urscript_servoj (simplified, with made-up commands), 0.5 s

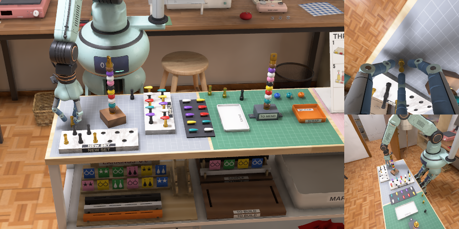R joints 14 41 99 3 34 -116, 484 -130 41, -1 0 -100, -18 98 0, 32, tips 0 -24 146, 21 12 147, -20 12 146. Torso joints 287. Base. Camera 1926 93 965, -84 8 -54, 8 100 1
servoj([0.2475, 0.7093, 1.7227, 0.0452, 0.6011, -2.0323])
rq_move(198)
set_thumb([0.000, -0.024, 0.146])
set_index([0.021, 0.012, 0.147])
set_middle([-0.020, 0.012, 0.146])
set_torso([0.287])
set_base([0.000, 0.000, 0.0000])

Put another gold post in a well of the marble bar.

servoj([0.2449, 0.7193, 1.7175, 0.0446, 0.5954, -2.0294])
rq_move(217)
set_thumb([0.000, -0.018, 0.146])
set_index([0.015, 0.008, 0.147])
set_middle([-0.016, 0.010, 0.146])
